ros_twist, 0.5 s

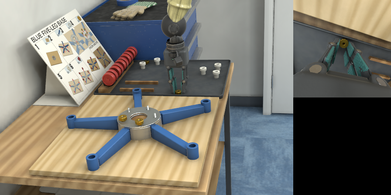R 646 -363 32, -1 -1 -100, 99 -11 0, 24. Base. Camera 481 1058 657, 18 -89 -42, -98 -15 -10

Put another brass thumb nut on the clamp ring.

twist: {linear: {x: 0.008, y: 0.067, z: 0.086}, angular: {x: 0.01, y: 0.00, z: 0.61}}
gripper: {position: 0.000}
cmd_vel: {linear: {x: 0.000, y: 0.000}, angular: {z: 0.000}}
